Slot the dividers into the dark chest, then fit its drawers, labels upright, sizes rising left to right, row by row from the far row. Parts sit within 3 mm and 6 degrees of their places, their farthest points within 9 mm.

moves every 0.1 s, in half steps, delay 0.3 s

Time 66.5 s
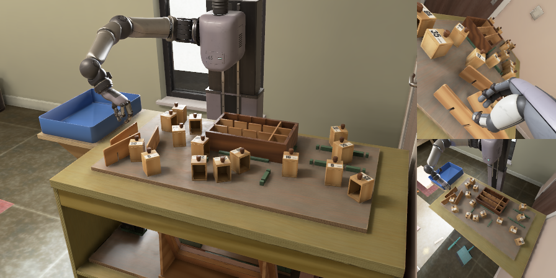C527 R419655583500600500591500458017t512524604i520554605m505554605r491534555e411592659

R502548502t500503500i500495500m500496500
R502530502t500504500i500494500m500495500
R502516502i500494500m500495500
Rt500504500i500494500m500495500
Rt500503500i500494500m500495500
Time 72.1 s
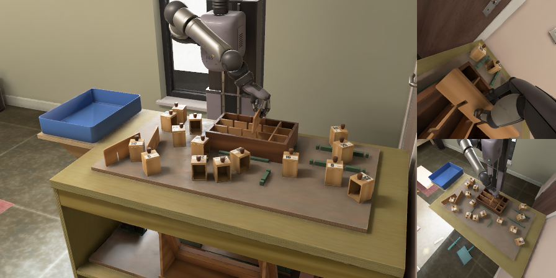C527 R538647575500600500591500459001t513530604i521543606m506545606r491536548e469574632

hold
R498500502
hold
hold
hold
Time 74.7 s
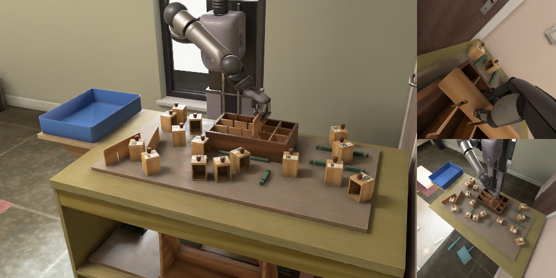C527 R538651575504600496590495457001t513530604i520543606m505544605r491536548e468576631

hold
hold
R502500502
hold
R500498500502500500500
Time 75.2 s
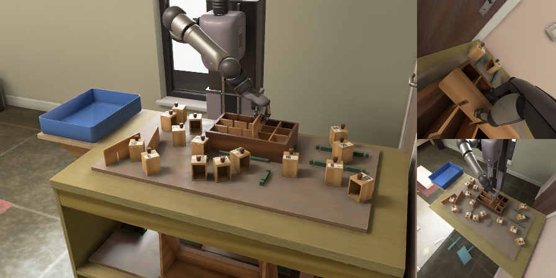C527 R538652575506600500590495457001t512530605i520544606m505545605r491536548e467578630

R498494494508500498500
R498492492510500495500
R498492492
R498494496504500498500
hold
hold
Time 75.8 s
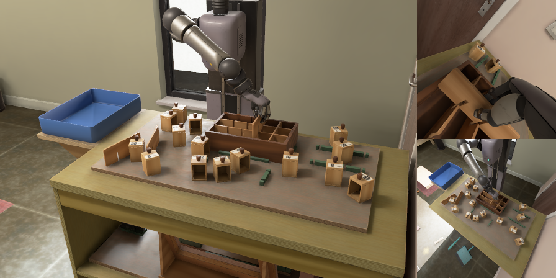C527 R538651574507600504590495456001t512530605i520544606m505545605r491536548e466580630

hold
R500498500498502500500
R500500502496502498500
R500504502494502500500
R500506504492502500500
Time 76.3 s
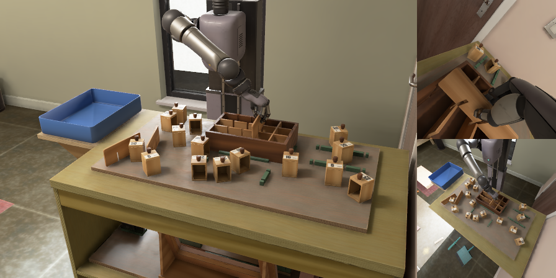C527 R538651574508600506590495456001t513530605i520544606m505545605r491536548e466581630

R500508504490500503500
R502510506490500503500
hold
R500504502496500502500
R500500500t500509497i499495499m500497499
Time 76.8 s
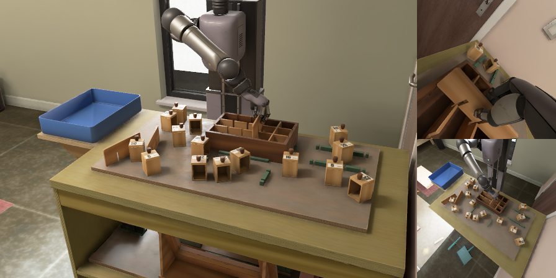C527 R538652574508600501589493456001t513531605i520544606m505545605r491536548e466579630

hold
hold
hold
R502506502t501513495i498494498m500494498
R502516504498500502500t502518492i497491496m499492496
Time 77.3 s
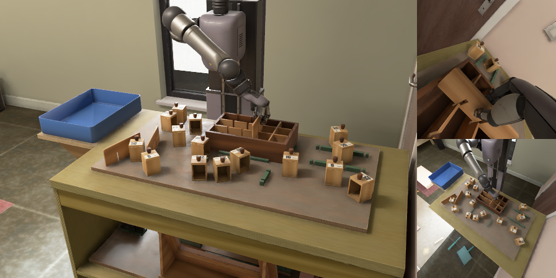C527 R538653574507600498589493456001t513531605i521544606m505545606r491536548e467578630

R502534504
R502550504r500500499
R500558502
R500560500
R500550500
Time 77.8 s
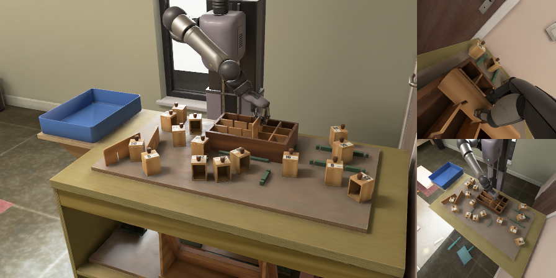C527 R538655575506600498589494456000t512530604i520542606m505544605r491536548e468580630

R500540502
R500524502
hold
hold
hold
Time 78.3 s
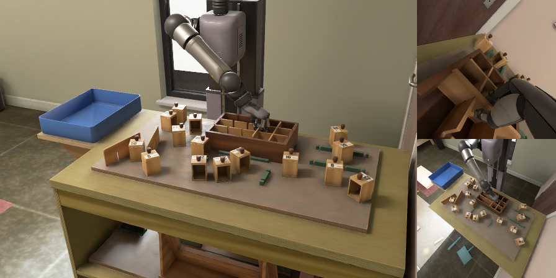C527 R538665575505600498589494456000t512530604i520542606m505544605r491536547e469586628

R498502502t501510497i499496499m500497499
R498500502t501500500i500501500m500499500
Rt500498500i500502501m500501500
R500498500t500497500i500502501m500503500
R500494500t500496500i500504501m500504500
R500488500t500493500i499511500m500509500r500499502
R500474500t500496500i499513500r500499504
R498460502t501499500i500510500r500499504
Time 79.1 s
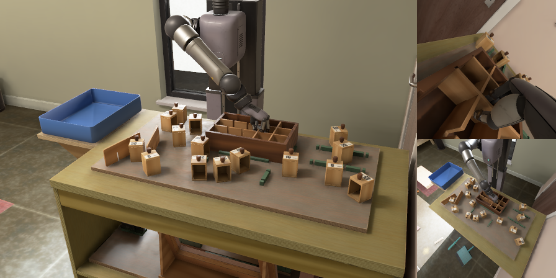C527 R538666575505600498589494456005t512528604i520545606m505546605r491536547e469586628

R492436502i501502499r500499505
R478416501500498500500r500499504
R446414499500494502500r500499504
R412428497500490502500
R384454497500488502500e397494520
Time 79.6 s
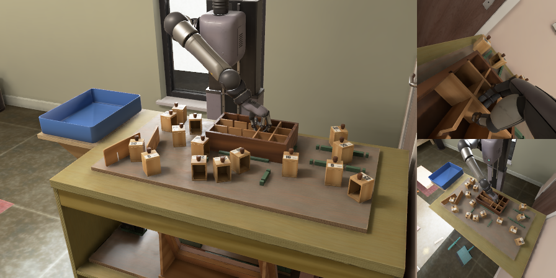C527 R537659575506600498589494456018t513524604i520555606m505554605r491534552e467580630

R368476496502486502500
R362492496502484502500
R360498496502484502500
R362500496502484504500
R362498496500486504500
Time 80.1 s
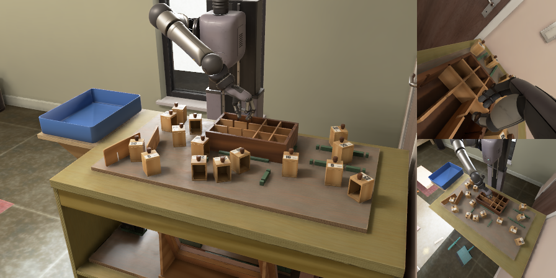C527 R518647574505600498592495462017t513524604i520554605m505554606r491534555e448578634

R362498496500486504500
R360500496500486502500
R362500496502484502500
R362500496502484502500
R362498496502484504500
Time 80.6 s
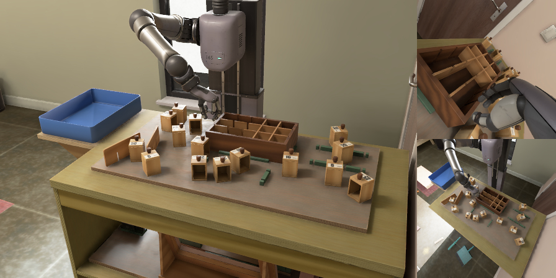C527 R489647573503600499596497472017t513524604i520554605m505554605r491534555e432583641

R364500496500486504500
R370506495500486504500
R384514497500488502500
R412522497500490502500
R444526499
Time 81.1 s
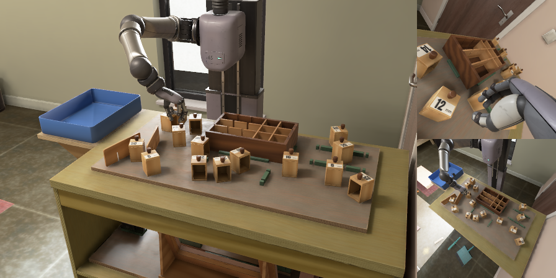C527 R461648572502600500598498483017t513524604i520554605m505554605r491534555e425589644

R472520500500496502500
hold
hold
hold
hold
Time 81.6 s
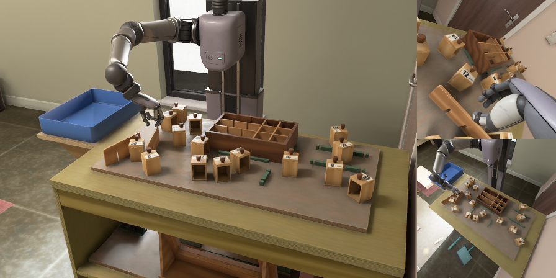C527 R445652572501600500599499488017t513524604i520554605m505554606r491534555e425594643

hold
R504498502
R506498502
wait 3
R502508500
R502518500
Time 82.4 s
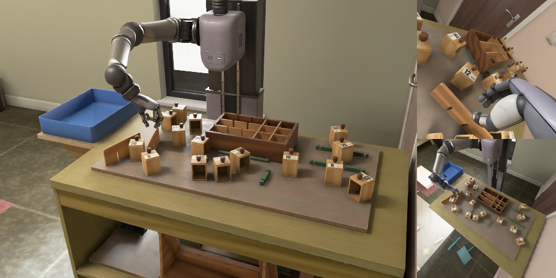C527 R446652572500600500599500488017t513524604i520554605m505554606r491534555e425593643

R502536500
R502548500
R502556500
R502558500
R504550500
R502540502t500504500i500495500m501495500
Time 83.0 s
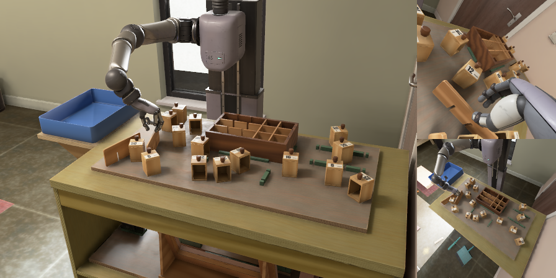C527 R445658572501600500599499488017t513524604i520554605m505554606r491534555e425597642

R502524502
R502512502t500504500i500494500m500494500
Rt500504500i500494500m500494500
Rt500504500i500494500m500494500
Rt500504500i500494499m500494499
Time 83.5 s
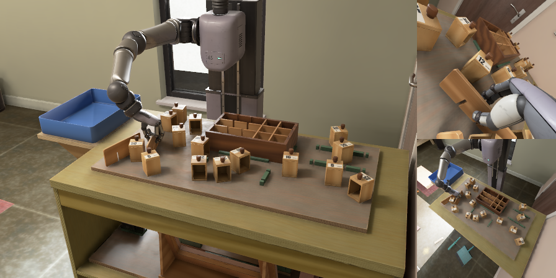C527 R445667571500600500599500488010t513527604i520550606m506550606r491534555e426602641

Rt500501500i500497499m500499499
Rt500505498i499498499m500498498r500500499
Rt501508497i499497499m499498498r500500497
hold
Rt501508498i499496499m499496499
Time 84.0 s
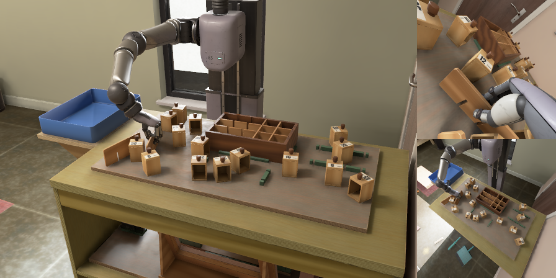C527 R446668571500600500599500488003t513529605i521544606m506545605r491534555e426602641

Rt501507498r500500498
Rr500500498
hold
Rr500501498
R502492500
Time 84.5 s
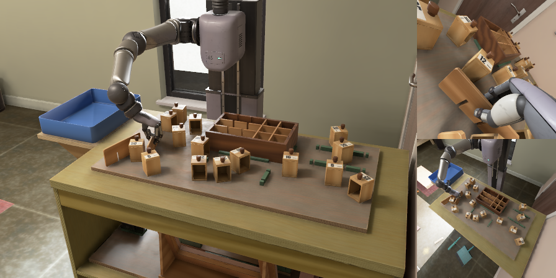C527 R446668571500600500599500488001t513531604i520545606m505545606r491534552e426602641

R502480500
R502454500r500501499
R502426502e489466513
R506400502
R514380503500502502500
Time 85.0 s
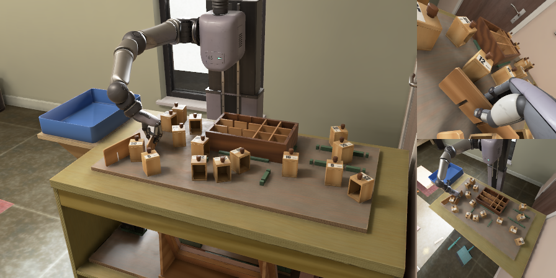C527 R445665571500600500599500488001t513531604i520545606m505545606r491535549e426600641

R542386506500504502500
R581410511500508502500
R615444515500512500500
R635472518500514500500
R641490520500516500500
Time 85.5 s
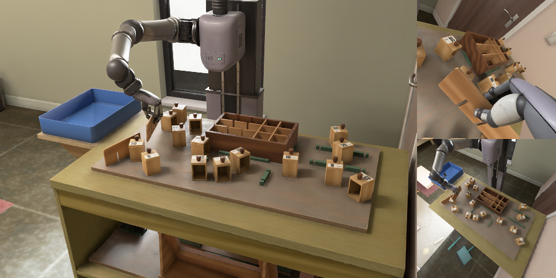C527 R451645572500600500599500486001t513531604i520545606m505545606r491535549e425589644

R645496520500516500500
R645500520500516500500e535470484
R645500520500514498500e545470479
R645500520500514498500e555468477
R645500520500514498500e567464474
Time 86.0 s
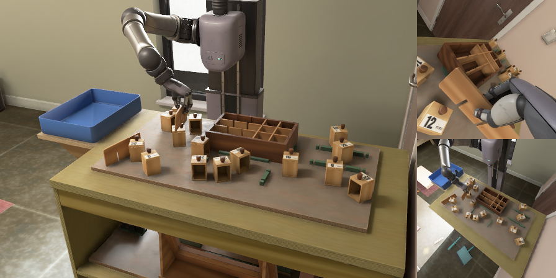C527 R478641575499600500597501476001t513531604i520545606m505545606r491535549e429579644

R645500520500516500500e579464473
R643500520500516500500
R635506518500514500500
R621514515498512500500
R593524513498510500500t500507498i499495498r500500499
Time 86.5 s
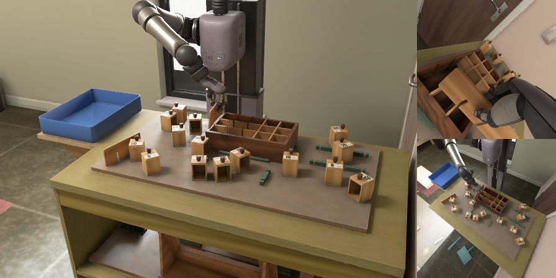C527 R507642578500600500594501466001t513531604i520545606m505545606r491535549e443573639

R561532509
R530530504
R512518501500502498500
R504508500
hold
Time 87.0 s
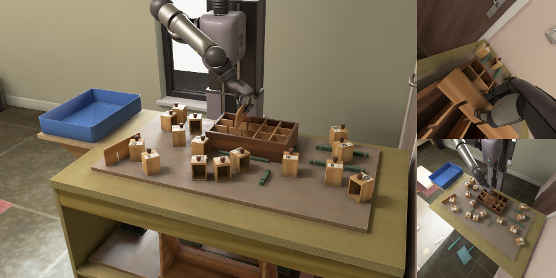C527 R525646580499600500592501460001t512530604i520544606m505545606r491535548e457570635

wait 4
R500498502
R498500502
hold
hold
hold
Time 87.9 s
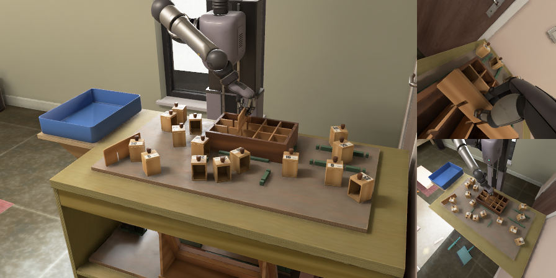C527 R526647580500600500591500460001t512530604i520544605m505545606r491535548e457571635

hold
R502498500498506494500
R504500500493512486500
hold
hold
hold
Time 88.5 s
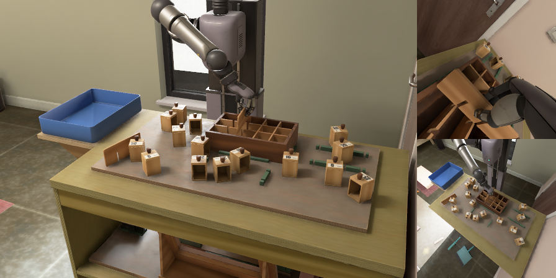C527 R526647580502600499591498458001t512530604i520544605m505545606r491535548e456571635

hold
hold
R502500500500502498500
R502504500
R502508500502502498500
R500510498504500498500
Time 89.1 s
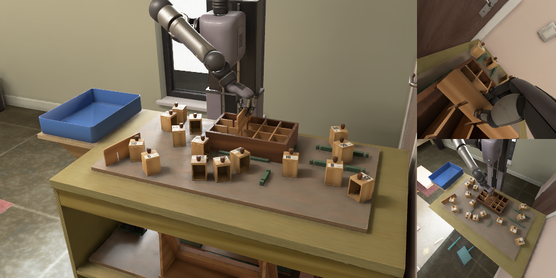C527 R526648580506600497589493455001t512530604i520544605m505545606r491535548e455571635

R500510498506500498500
R500510498
R500508498
R500506498498500500500
R502508502494500502500
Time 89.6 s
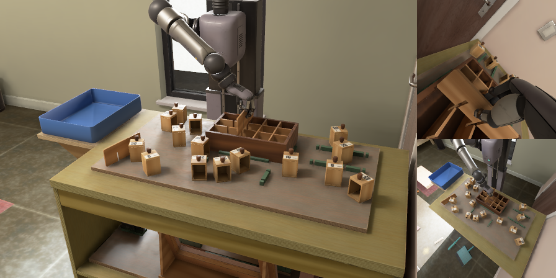C527 R526649580508600499589493454001t512530604i520544605m505545606r491535548e454573634

R502510504490500505500
R502508504490500505500
hold
hold
hold
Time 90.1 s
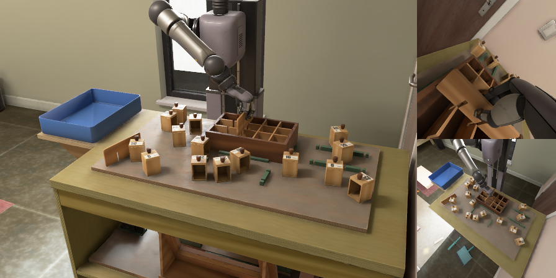C527 R526651580507600496589492454001t512530604i521544605m505545606r491535548e456573634

hold
R502496504494500500500
R505492510490500503500
R505492510490500503500
hold
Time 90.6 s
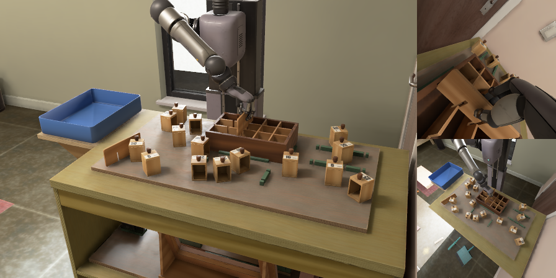C527 R526652580506600494589492454001t512530604i521544605m505545606r491535548e456572635

hold
Rt502508498
hold
hold
R500500502500500498500
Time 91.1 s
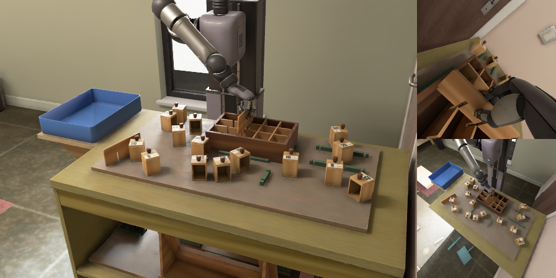C527 R527651581505599490589491455001t512530604i521544605m505545606r491535548e458569636

R500500502502500498500
R500502500504502496500
R500504498506502496500
R500506498508500496500
R500508496510500495500
hold
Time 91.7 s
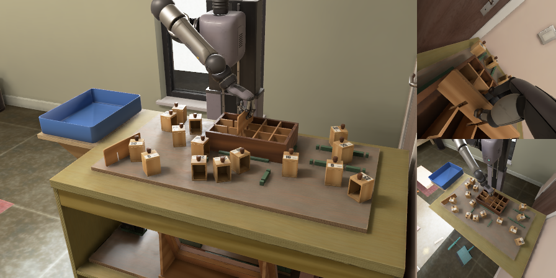C527 R526651581507599491588490454001t512530605i521544605m505545606r491535548e456570636

hold
hold
hold
R500508500t502510496i498495498m500495497
R500516498t503515494i498493497m500492496
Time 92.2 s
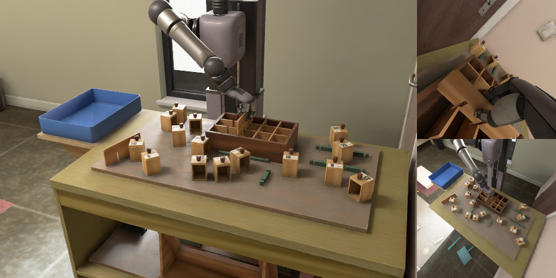C527 R526652580509600495588490454001t512530605i521544605m505545606r491535548e455573634

R500534498t503518493i497492496m500491495r500501500
R502548500r500501499
R502558502m499492496
R502558502
R502552502
R502540500
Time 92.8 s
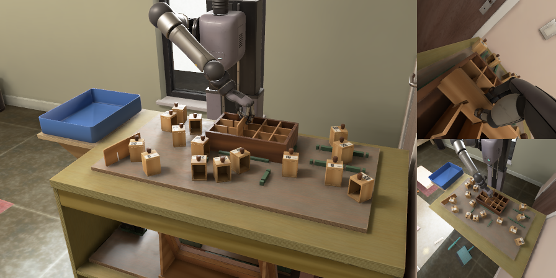C527 R526656580509600495588490454000t513531604i519544605m506545605r491536548e455576633

R502524500
hold
hold
R502504500502500500500
hold
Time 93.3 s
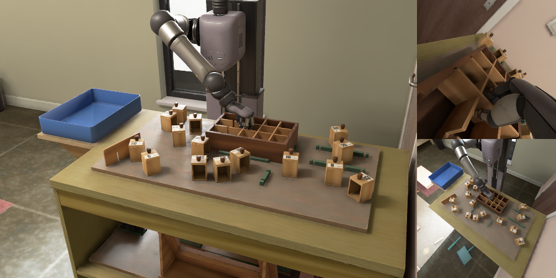C527 R526666580509600495588490454000t512531604i519544605m505545605r491536547e456582631

hold
R502504500500500500500
R502502500t502509497i500496499m500496498
R500500500t500501500i500500501m500499500
Rt500498500i500501500m500502500
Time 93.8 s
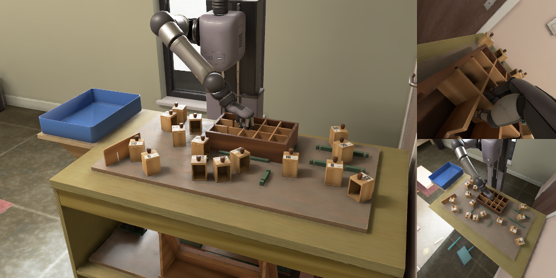C527 R526666580509600496588490454000t512531604i519544605m506545605r491536547e456582631

R502500500t500497500i500503499m500503500
R502496500t500496499i500504499m500504499
R500492500t500494500i500509500m500508500r500499502
R500480500r500498505
R500468502t500498500r500498506
R496446500r500499505
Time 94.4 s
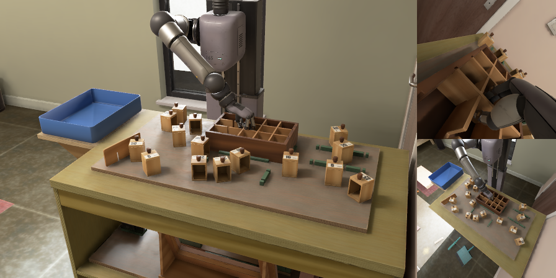C527 R526666580509600496588490454010t512527604i519549605m506550605r491536547e456582631

R486420499t501501500i501501500r500500504
R460410494500502500500
R423420488500504498500
R391444482500506498500
R368470477500508498500
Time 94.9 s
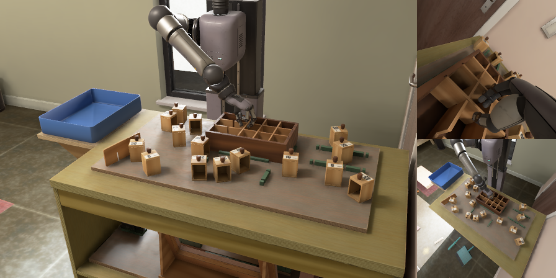C527 R524654579509600496588490454017t513525604i520554605m506554605r491534555e453575634

R360488476498508498500
R358496476498508498500
R359500478498506498500
R356498476500506498500
R356500476500508498500
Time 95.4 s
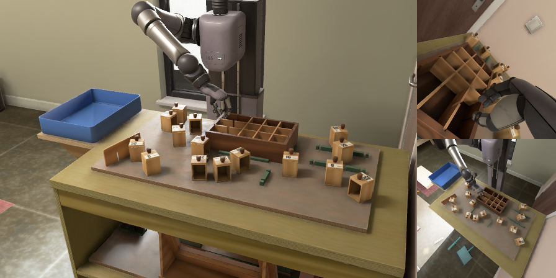C527 R499647575510599494585488449017t513525604i520554605m506554605r491534555e434576642

R358500476500508500500
R359500478498508500500
R361500478498508500500
R358498476498508498500
R358500476498508498500
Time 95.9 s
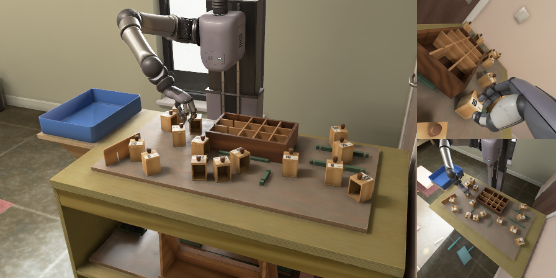C527 R470648571511599493583487445017t513525604i520554605m506554605r491534555e421584650

R358498476498508498500
R358500476498508500500
R364504476500508500500
R370510477500506500500
R393518482500506498500
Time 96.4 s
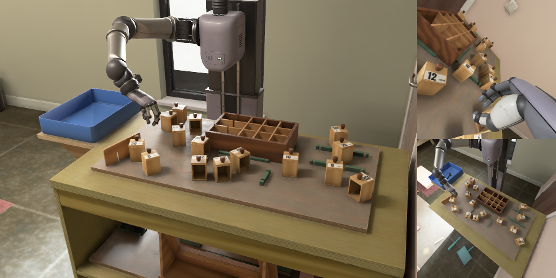C527 R440648566512599491579485441017t513525604i520554605m506554605r491534555e416591653

R423524488
R456524495498504500500
hold
hold
hold
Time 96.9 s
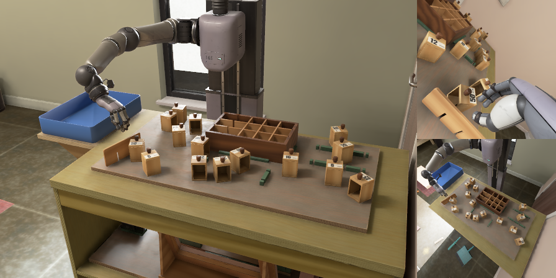C527 R420651562513599491577484438017t513525604i520554605m506554605r491534555e420600647

R502498500
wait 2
R502510500
R502524500
R502544500
R502556500
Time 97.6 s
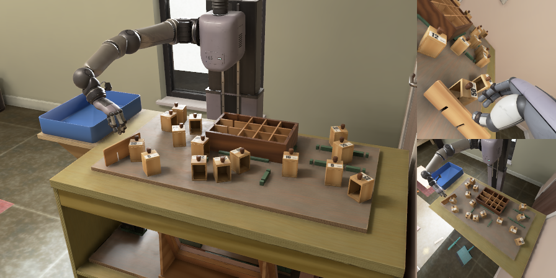C527 R419653562512599490577484438017t513525604i520554605m506554605r491534555e420601646

R502556498
R502548500500498500500t500503500i500496500m500495500
R504530500t500504500i500495500m500494500
R502516500i500495500
Rt500503501i500495500m500494500
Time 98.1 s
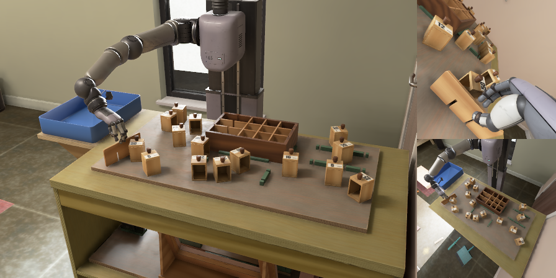C527 R419663562513599490577484438016t513525604i520554605m506554606r491534555e423608644

Rt500503500i500495500m500494500
Rt500504500i500494500m500494500
Rt500506500i500494500
Rt500505498i499499499m499498498
Rt500508497i499498498m499497497r500500498
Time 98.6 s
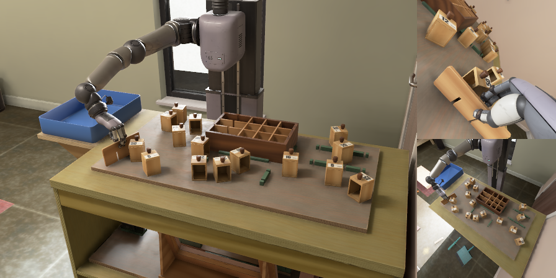C527 R419665562513599490577484438003t513529605i520546606m506545606r491534555e425610643

hold
Rt501509497i499495498m500494498r500500498
Rt501509498i499495499r500500498
hold
Rr500500498
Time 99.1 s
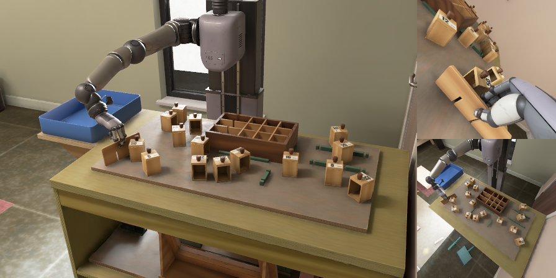C527 R418665562513599490577484438001t513531604i520545605m505545605r491534553e425610643

hold
Rr500500498
hold
R504498502r500501498
hold
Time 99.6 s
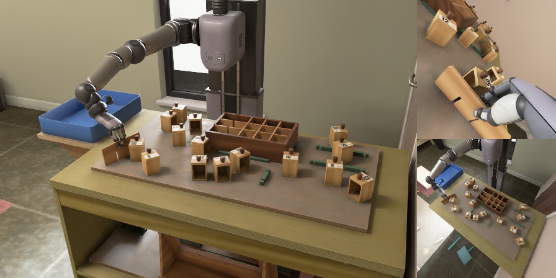C527 R419665562513599490577484438001t513531605i520545606m506544606r491534550e425610643

hold
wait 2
R502484500
R502468500
R502440502
R504414504
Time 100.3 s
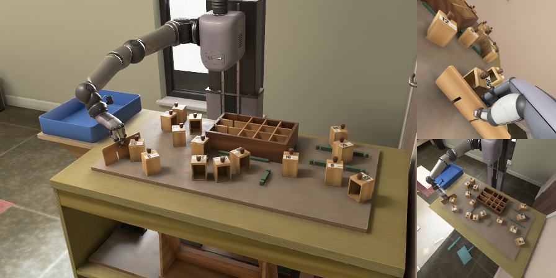C527 R419665562513599490577484438001t513531605i520545606m506544606r491535549e424609643

R504390508500500502500
R507380520502498502500e470428536
R513394553502494504500e446426569
R523422589504488506500
R529454619504484508500
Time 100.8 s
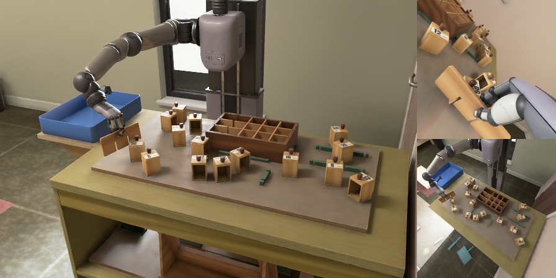C527 R419651562512599490577484438001t513531605i520545606m506544606r491535549e420599647

R534478634506482508500
R536492638506482508500
R536498640507482510500
R536500640507482510500
R536500638507480510500
